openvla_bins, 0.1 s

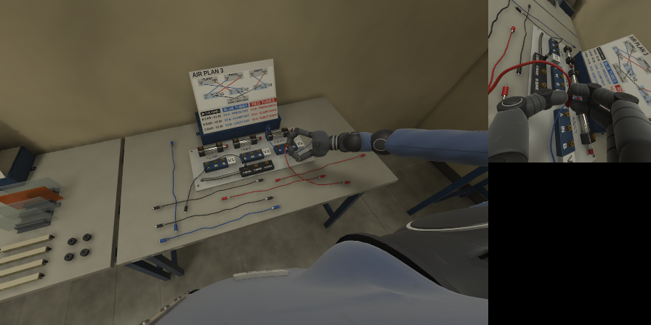R 197 -79 901, -84 0 54, -2 -100 -4, 3, tips 0 -14 159, 15 10 160, -15 12 161. Base. Head -16 53. Camera 829, -1 -60 -80

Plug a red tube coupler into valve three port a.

126 120 136 109 120 148 1 128 128 128 128 128 128 128 128 128 128 128 128 128 128
